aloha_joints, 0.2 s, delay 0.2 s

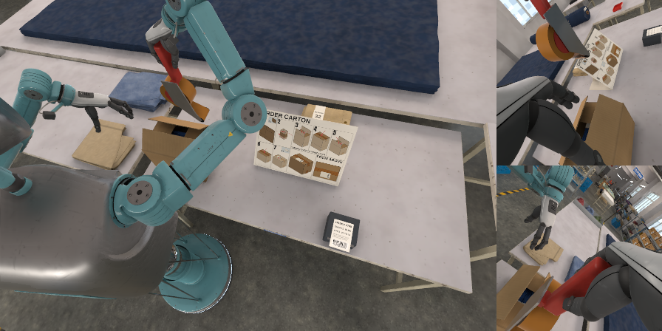R joints 93 45 -40 90 106 -100 -16, 436 -216 1409, 5 7 -100, 35 93 9, 16, tips 15 31 124, 22 61 125, 5 63 126. L joints 68 29 -47 122 78 -89 25, 363 37 1240, -11 -8 -99, -51 86 -1, 96, tips 15 12 123, 22 -105 124, 4 -107 125. Torso joints 456. Base. Camera -150 -528 1850, 48 12 -87, 6 -99 -11
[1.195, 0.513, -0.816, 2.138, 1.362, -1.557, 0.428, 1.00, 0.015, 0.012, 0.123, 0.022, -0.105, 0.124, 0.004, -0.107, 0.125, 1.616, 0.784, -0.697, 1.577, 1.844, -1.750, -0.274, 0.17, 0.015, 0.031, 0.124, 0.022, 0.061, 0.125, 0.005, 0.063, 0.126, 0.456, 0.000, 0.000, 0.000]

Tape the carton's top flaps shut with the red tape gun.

[1.138, 0.371, -0.944, 2.119, 1.054, -1.521, 0.796, 1.00, 0.016, 0.012, 0.123, 0.022, -0.106, 0.124, 0.004, -0.107, 0.125, 1.630, 0.518, -0.779, 1.508, 1.699, -1.604, -0.196, 0.00, 0.016, 0.065, 0.110, 0.020, 0.041, 0.117, 0.005, 0.048, 0.119, 0.458, 0.000, 0.000, 0.000]
